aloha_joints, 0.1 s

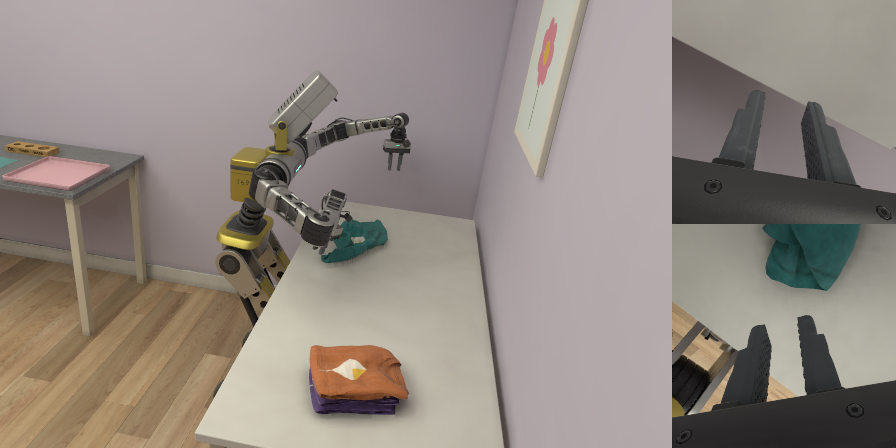R joints 80 44 -93 136 -88 86 35, 233 -120 834, -23 2 -97, 82 -54 -21, 22. L joints 101 68 -82 84 -87 108 -56, 445 427 1002, 0 -1 -100, -96 -28 0, 29. Torso joints 335. Base. Camera 530 -1844 1735, -13 90 -41, 98 18 8
[1.770, 1.182, -1.434, 1.471, -1.520, 1.892, -0.981, 0.27, 1.405, 0.761, -1.625, 2.374, -1.543, 1.509, 0.605, 0.20, 0.335, 0.000, 0.000, 0.000]

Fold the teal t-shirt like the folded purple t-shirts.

[1.770, 1.182, -1.434, 1.472, -1.520, 1.892, -0.981, 0.27, 1.408, 0.763, -1.622, 2.377, -1.537, 1.513, 0.603, 0.20, 0.335, 0.000, 0.000, 0.000]
